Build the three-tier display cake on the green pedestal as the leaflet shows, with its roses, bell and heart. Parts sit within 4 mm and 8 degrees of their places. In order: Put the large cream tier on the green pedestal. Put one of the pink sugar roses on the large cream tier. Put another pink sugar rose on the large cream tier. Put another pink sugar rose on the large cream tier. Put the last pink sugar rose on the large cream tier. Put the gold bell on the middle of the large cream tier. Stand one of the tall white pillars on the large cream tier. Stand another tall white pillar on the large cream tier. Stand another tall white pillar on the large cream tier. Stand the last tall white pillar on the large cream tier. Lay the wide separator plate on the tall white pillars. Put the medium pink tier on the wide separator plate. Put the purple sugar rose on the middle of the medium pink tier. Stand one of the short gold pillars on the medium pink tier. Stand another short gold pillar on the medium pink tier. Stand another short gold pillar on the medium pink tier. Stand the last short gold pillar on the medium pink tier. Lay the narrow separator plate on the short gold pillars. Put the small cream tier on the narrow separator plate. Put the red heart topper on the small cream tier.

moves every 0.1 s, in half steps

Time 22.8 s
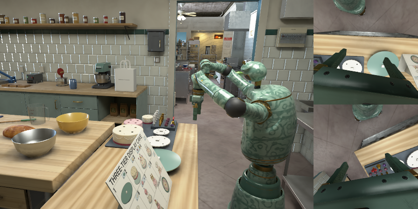C515 R589592659500600501465501406110e644550707 L559602550499600500465499406110e591570490

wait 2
R498500499499500502500
R494502498498500503500
R490504497497500505500e502500501 L503498500
R483504496493502507500e504496501 L503498500
R479504492490504510500e502502504
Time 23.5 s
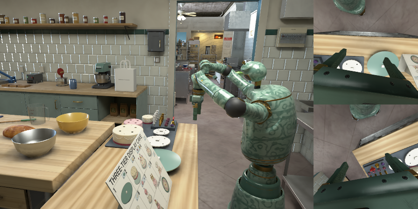C515 R587593659497600498465497406110e644550707 L559602550499600499465499406110e591570490

R474506491489504512500e501506506
R472508487486504512500e501506506
R466508483481506513500e503506507
R463504476476510513500e503506507
R461502472471514513500e503506507
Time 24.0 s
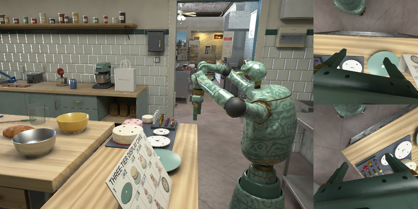C515 R578595655485597483461479411110e644552708 L559602550499600500465499406110e591570490

R458498465463518513500e501510508
R455490456456524510500e500514510
R452482451447530506500e499514509
R448470446436538501500e496518509
R443456449424548493500e496522512
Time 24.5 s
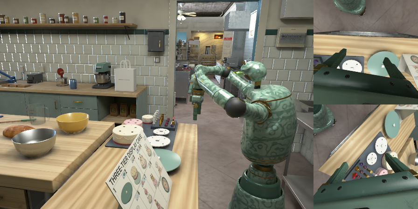C515 R566592642470581449444442441110e644555710 L559602550499600500465499406110e591570490

R437444457417554485500e492526511
R429434472410558478500e490528510
R420428492405562471500e489530509
R411430518403564467500e491528509
R404434545397566461500e491530509
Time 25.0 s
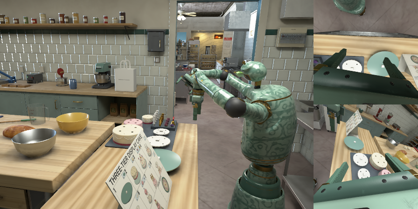C515 R548577636449539424422442523110e641561712 L559602550499600500465499406110e591570490

R401448574395568457500e489536509
R400464603394570456500e491536509
R406486625394570456500e493532507
R417510640392570455500
R435528646391568457500
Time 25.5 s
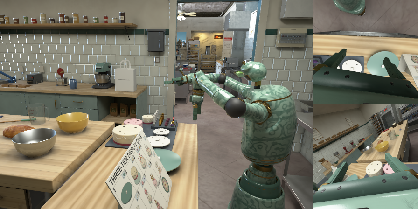C515 R519568665410502456461541582110e638569713 L559602550499600500465499406110e591570490

R453542641390564458500e497532508
R470550628389560460500
R486548606389552463500
R499538580389544470500
R505528558390536475500e501520506
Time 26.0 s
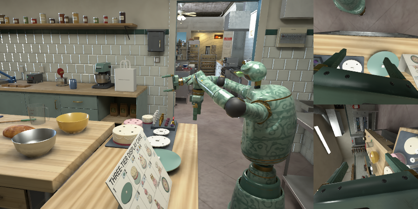C515 R512580696401517499517598506110e637574714 L559602550499600500465499406110e591570490

R508520540391530477500e498518503
R510514527397526478500
R514514518405524479500
R518520516414522476500
R520530514425520471500
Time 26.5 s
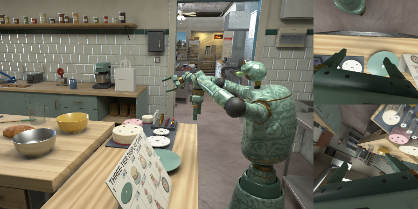C515 R514585703407536498525562426110e637577715 L559602550499600500465499406110e591570490

R523540512433516467500
R527548510444512465500
R533550506454508465500
R537552504461504465500
R539550501466500466500
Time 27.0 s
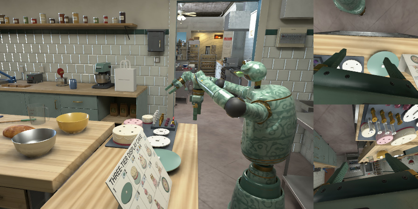C515 R523599706423562482524501403110e637580715 L559602550499600500465499406110e591570490

R538542498473496469500
R535536496478494472500
R532530496482494477500
R530524497486494482500
R524518497488494486500
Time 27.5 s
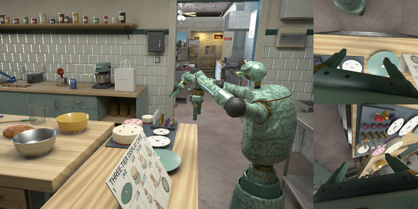C515 R532608706440572465525475406110e635583715 L559602550499600500465499406110e591570490

R520512497491496489500
R512506497493496493500
R508502499
hold
hold
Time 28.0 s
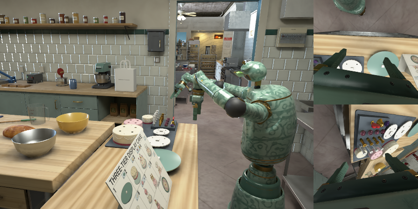C515 R534610705446573459526468409110e635584714 L559602550499600500465499406110e591570490

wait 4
R501498498
hold
hold
hold
R503502500 L497504518502498501500
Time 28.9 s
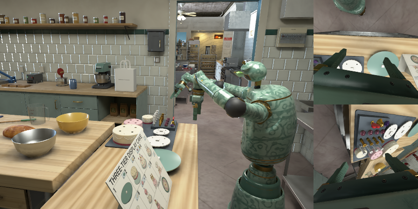C515 R534610705446574459526469409110e635584714 L559602550499600500465499406110e591570490

R506506499 L493510537505498503496
R506508499 L487516562508496506500
R507508497498500499497 L485518580509494509493
R505508496 L480522594510494510500
R505510496500498500500 L480524601515494510500
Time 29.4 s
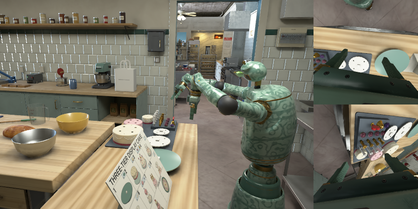C515 R536612705446574459526468409107e637585716 L556605565495600505468503405103e583570500

R505510496 L480526604515492510500
R508510496500500500497 L479526605513492512495
R510510497500500500500 L479526605513494512500
R508512496 L480524604515494510497
R506512495 L478524603515492510500
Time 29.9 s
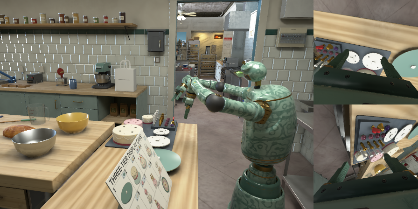C515 R537616704446574459526468409104e639587718 L549613596484597516474512404095e573572518

R508512496500498500497 L478524603515492510497
R507510497 L477524604515492513500
R507508497 L479524605515492513497
R505506496 L478524603513494512500
R505506496 L478524603513494512497
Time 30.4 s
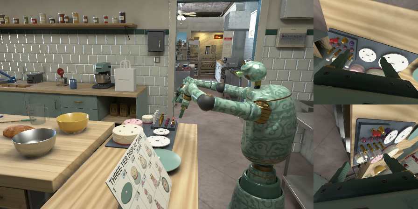C515 R539618703446573458527468409101e640588719 L544620622475594525479520404089e568577539

R504506498 L478524603515492510500
R506504499501500498497 L478524603515492510497
R504504498 L478522603513492512500
R504502498 L480522601513494512500
R504502498 L482520590513494512500
